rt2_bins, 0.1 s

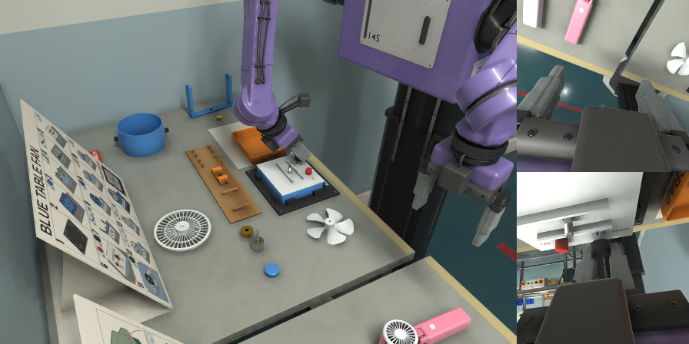R 324 -78 68, -60 13 -79, -22 -98 0, 20. L 410 334 207, 0 0 -100, 0 -100 0, 94. Base. Camera 947 517 668, -50 -61 -61, -77 63 0

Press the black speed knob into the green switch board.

0 128 128 126 128 128 128 255 128 128 128 128 128 128 0 128 128 128
